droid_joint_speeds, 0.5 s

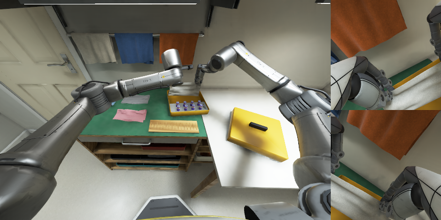R joints 59 57 -36 89 -124 71 -141, 736 -247 188, 11 11 -99, 99 -1 11, 0, tips 19 51 132, 19 63 136, 6 57 133, -11 54 132. L joints 78 20 -64 89 37 -85 83, 734 -97 188, 11 -10 -99, -99 -2 -11, 0, tips 19 -51 132, 28 -60 136, 7 -60 135, -11 -55 132. Torso joints 664. Base. Head -4 45. Camera 137 -9 564, 70 -4 -72, -6 -100 0

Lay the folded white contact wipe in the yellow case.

[0.00, 0.00, 0.00, 0.00, 0.00, 0.00, 0.00, 1.00, 0.000, 0.000, 0.000, 0.000, 0.000, 0.000, 0.000, 0.000, 0.000, 0.000, 0.000, 0.000, 0.00, 0.00, 0.00, 0.00, 0.00, 0.00, 0.00, 1.00, 0.002, -0.002, 0.000, 0.000, 0.000, 0.000, -0.001, 0.002, 0.000, 0.000, 0.002, 0.000, 0.000, -0.006, -0.089, 0.016, 0.00, 0.00]
